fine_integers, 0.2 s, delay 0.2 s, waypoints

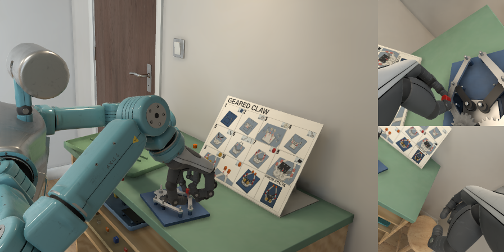R 490 -392 208, 0 0 -100, 99 15 0, 8, tips 18 30 107, 18 63 108, 6 43 74. L 609 -21 44, 0 0 -100, -74 67 0, 0, tips 14 -36 123, 18 -57 126, 7 -45 62. Base. Camera 272 -1008 574, 30 90 -30, 95 -30 5
49005,-39172,20766,20481,23773,42,791,1767,3036,10662,1773,6331,10800,639,4323,7365,60923,-2052,4417,-12742,28696,-68,24,1398,-3592,12350,1756,-5714,12554,653,-4517,6246,0,0,0

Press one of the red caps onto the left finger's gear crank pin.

49022,-39218,20729,20471,23770,-3,868,1765,2974,10667,1769,6317,10789,635,4345,7291,60929,-2041,4426,-12741,28714,10,0,2120,-5893,11442,2024,-3370,11509,642,-4460,6304,-4,11,-3
